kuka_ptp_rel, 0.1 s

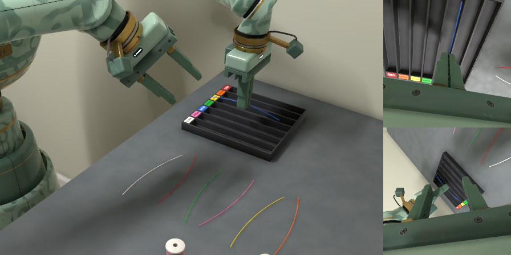R joints 81 15 -88 93 -146 58 -70, 546 97 174, 44 55 -70, -44 -55 -71, 50. L joints 59 33 -49 74 95 -118 75, 562 279 69, 0 0 -100, 14 -99 0, 1. Torso joints 321. Camera 1014 -480 579, -51 66 -55, 78 63 4

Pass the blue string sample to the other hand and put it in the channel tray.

L: PTP_REL {A1 -0.47, A2 -0.28, A3 0.09, A4 -0.69, A5 -0.99, A6 0.99, A7 -0.98}
L: GRIP(3.0)
